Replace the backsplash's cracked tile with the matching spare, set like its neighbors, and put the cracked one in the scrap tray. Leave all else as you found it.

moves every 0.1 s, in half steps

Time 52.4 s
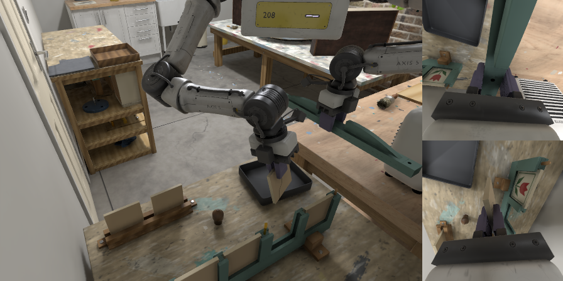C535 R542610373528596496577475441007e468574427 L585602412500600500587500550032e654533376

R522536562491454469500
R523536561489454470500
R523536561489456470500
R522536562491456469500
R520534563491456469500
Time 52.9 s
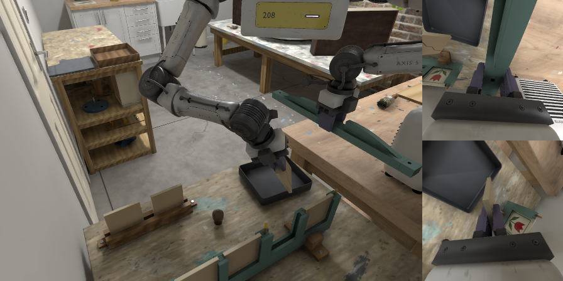C535 R548620391555584505583447480007e462582441 L585602412500600500587500550032e654533376

R520534563489454470500
R522534562489454470500
R520534563491456469500
R519532562490458472500
R514526550491464476500
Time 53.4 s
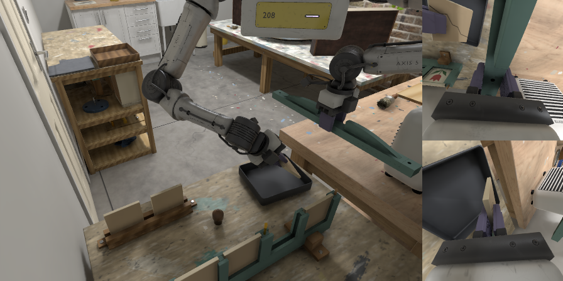C535 R553629408570568524566427517007e461588451 L585602413500600500587500550032e654533376

R510518535493474482500
R505508516
R501502504499496498500
hold
hold
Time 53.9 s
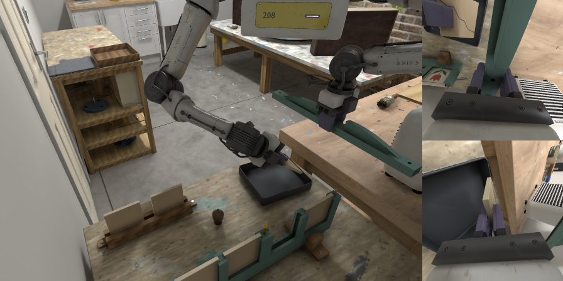C535 R554631411571564528560423524007e462590453 L585602412500600500587500550032e654533376

R499514496
R499528493
R499532496
R499532498
R500530500
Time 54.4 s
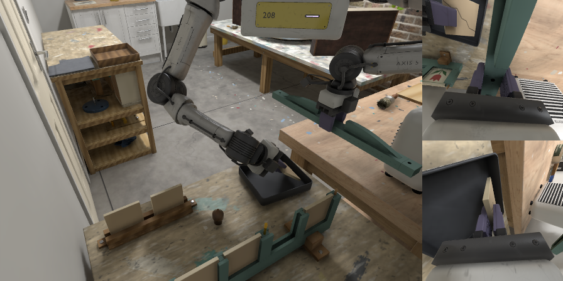C535 R554638410571564528560423524007e464591453 L585602412500600500587500550032e654533376

R500526500500500500540
R500514500500500500540
R500504500500500500540
R500500500500500500540
R500500500500500500540
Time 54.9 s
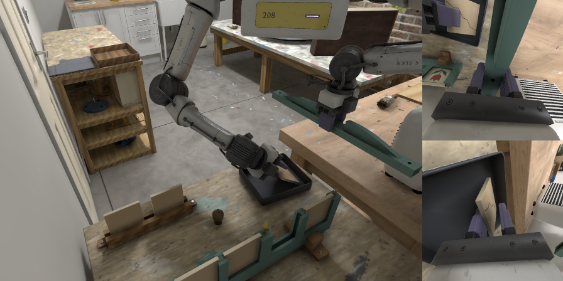C535 R554641410571564528559423524031e465592454 L585602412500600500587500550032e654533376

R500500500500500500540
R500500500500500500540
R499500498500500500534
hold
hold
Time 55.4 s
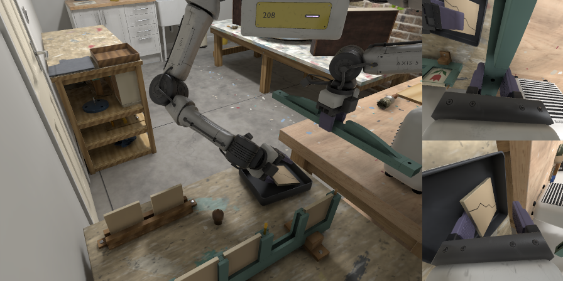C535 R554641410571564528559423524076e465592454 L585602412500600500587500550032e654533376

hold
hold
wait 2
R489498496
R480498491
R473498488
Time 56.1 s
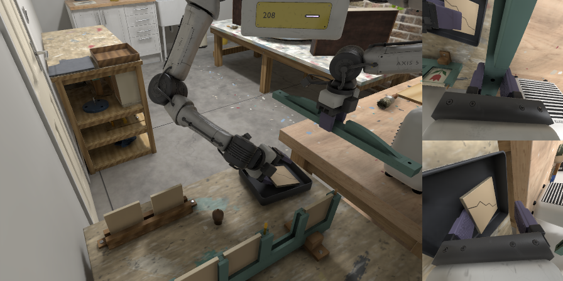C535 R552641409571564528560423524078e464592454 L585602412500600500587500550032e654533376

R472494487
R466480486
R459468484501502502460
R454462481503510507460
R453460476506520513460e458468498
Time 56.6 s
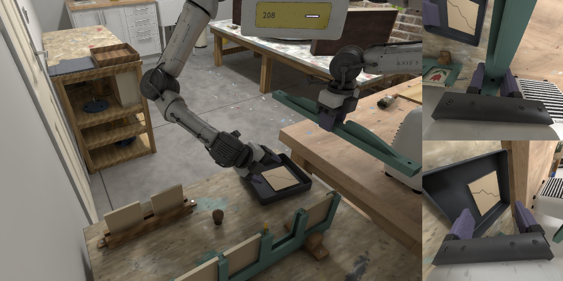C535 R542635405571566527562425521078e458587454 L585602412500600500587500550032e654533376

R450458476506530521500
R445456473508540527460
R442456472511544530500
R442456472511544530500
R443458474510544528500
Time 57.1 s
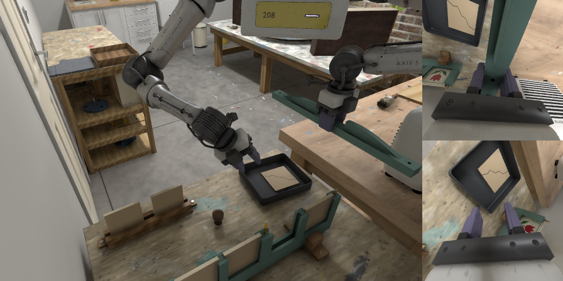C535 R527623398559580509581442490040e445578454 L585602412500600500587500550032e654533376

R446458474510542528500
R457466481507534522500
R470478485505524516500
R484490493503512507500
hold
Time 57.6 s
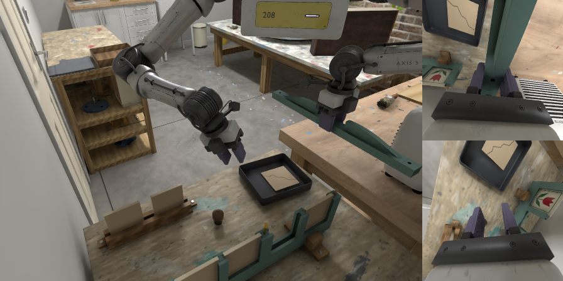C535 R516615393545589500583458464036e441572454 L585602412500600500587500550032e654533376

hold
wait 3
R501500502
hold
hold
hold
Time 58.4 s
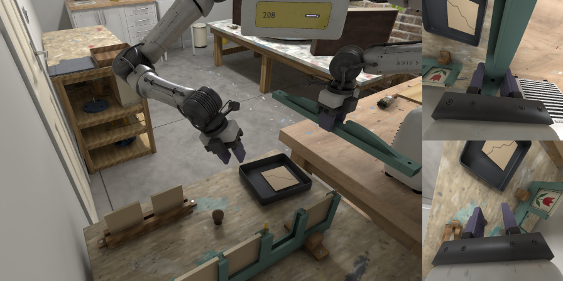C535 R516615393545589500583458464036e440572454 L585602412500600500587500550032e654533376

R498502497501500502500
R487506487501504504500
R465512469502510509500
R437518450501518514500
R413522436502524519500
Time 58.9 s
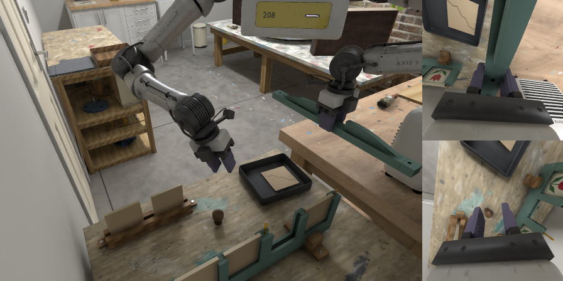C535 R506618385538593497582465455036e440571452 L585602412500600500587500550032e654533376

R393524427505530522500
R373524425507534525500
R358518429507536528500
R352512439507538528500
R354506453507538525500
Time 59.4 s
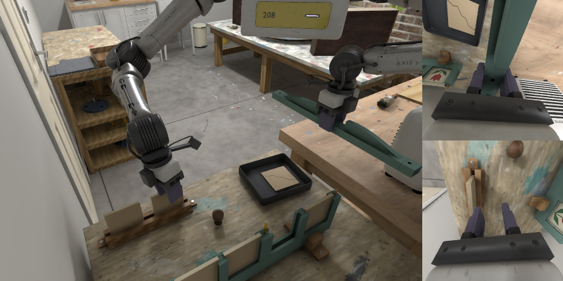C535 R470623367514599496568487428036e439565447 L585602412500600500587500550032e654533376

R364502465508534519500
R382498477507530518500
R405496487507526515500
R434496494506520511500
R463498499502510506500
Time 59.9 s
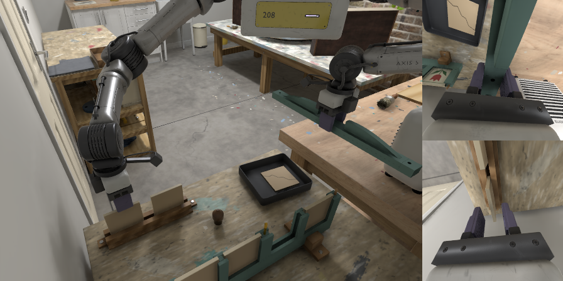C535 R444623363501600500550500414036e439561443 L585602412500600500587500550032e654533376

R486498498
hold
hold
hold
R500516500
R500532500
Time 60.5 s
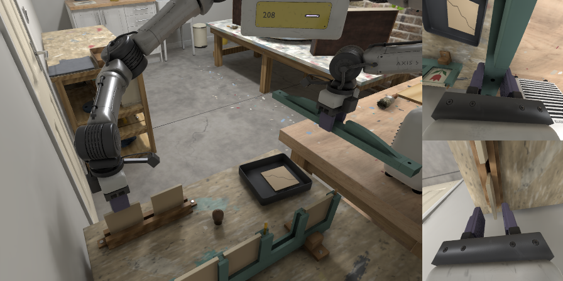C535 R443624363500600500550500414036e439561443 L585602412500600500587500550032e654533376

R502542499
R502544499
R500540500
R500532500
R500518500
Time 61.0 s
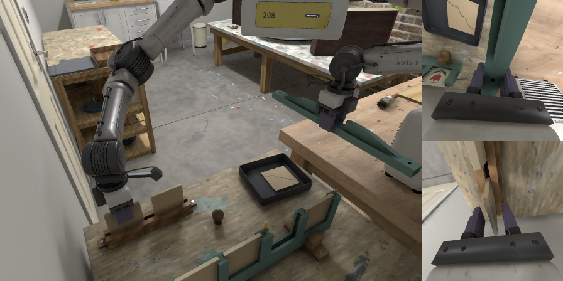C535 R443634363500600500550500414036e443565441 L585602412500600500587500550032e654533376

hold
R500500500
R500500500500500500464
hold
hold
hold
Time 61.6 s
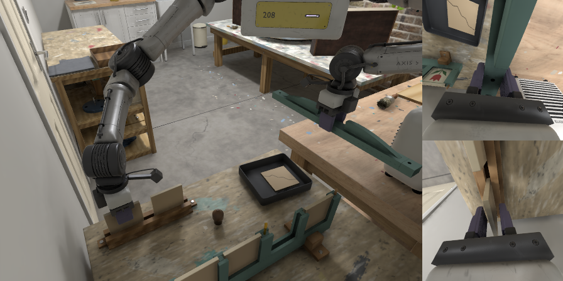C535 R443635363500600500550500414022e443565441 L585602412500600500587500550032e654533376

hold
hold
hold
hold
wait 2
R500482500
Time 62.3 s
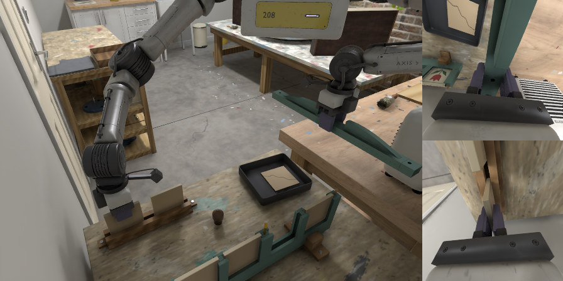C535 R443635363500600500550500414007e443565441 L585602412500600500587500550032e654533376

R503464500
R516458495
R540462489
R570468482500500500500
R591474479
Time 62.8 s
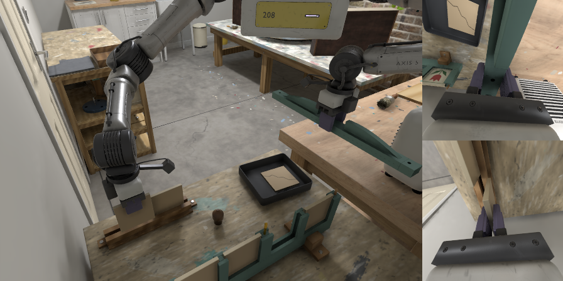C535 R454625360500600500550500413007e443563440 L585602412500600500587500550032e654533376

R598478478e526502469
R601480478e531500465
R601478478
R601476478
R600476481
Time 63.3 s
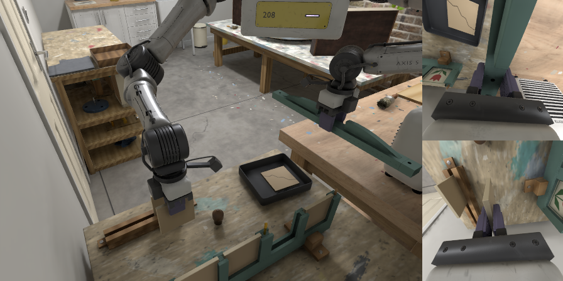C535 R482619354500600500550500413007e452565431 L585602412500600500587500550032e654533376

R600474484
R598470488
R598468491
R597466494e544494465
R599464495e547492465
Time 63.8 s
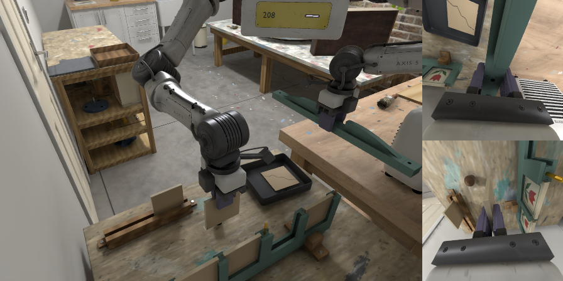C535 R509611352500600500550500413007e464565422 L585603412500600500587500550032e654533376

R597462497e551492467
R597464499
R593466497
R585470494
R566480480
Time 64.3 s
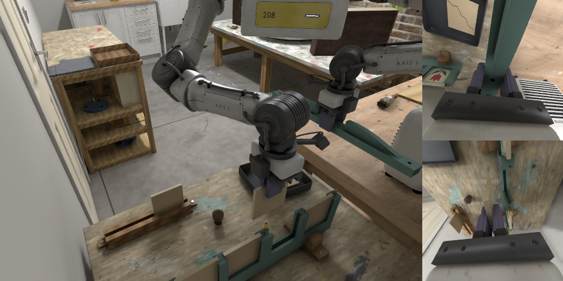C535 R534602350500600500550500413007e480563413 L585602412500600500587500550032e654533376

R546492468
R531498465
R521500468
R511502481
hold
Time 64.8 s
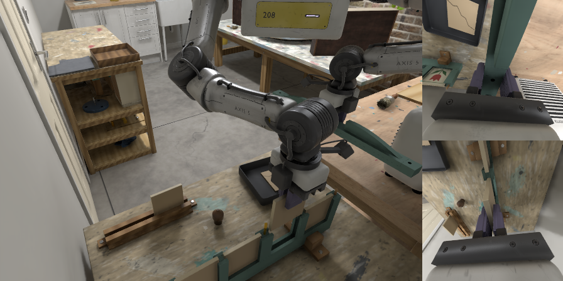C535 R540602343500600500550500413007e491559408 L585602412500600500587500550032e654533376

hold
hold
R500504500
R500512500
R500520500
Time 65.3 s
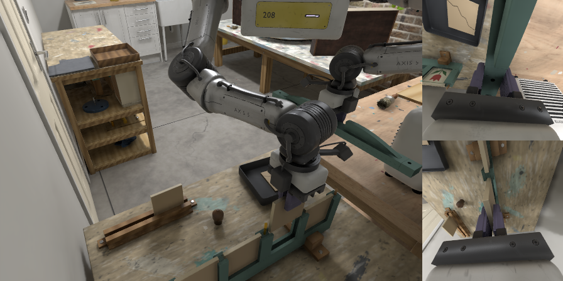C535 R540604343500600500550500413007e491560409 L585602412500600500587500550032e654533376

R500524500498500501500
R500536500
R500546500
R500552500e509512505
R500552500
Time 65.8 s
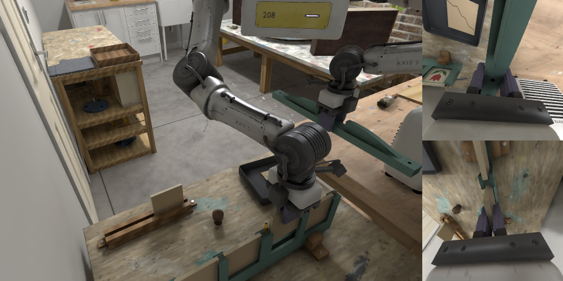C535 R540616343500600499550500413007e493563410 L585602412500600500587500550032e654533376

R500546500
R500538500
R500526500
R500518500
R502508499
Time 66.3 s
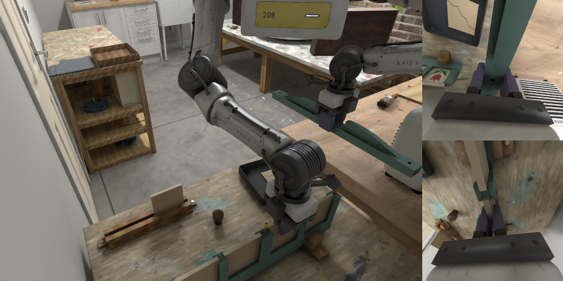C535 R540624343500600499550500413007e496566412 L585602412500600500587500550032e654533376

hold
hold
R500502500500502500522
hold
hold
hold
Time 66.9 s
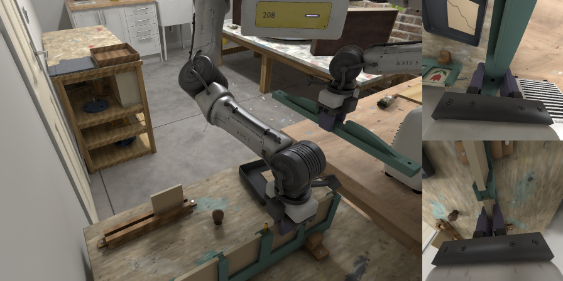C535 R540624343500600500550500413007e496566411 L585602412500600500587500550032e654533376

hold
hold
hold
hold
R500496500
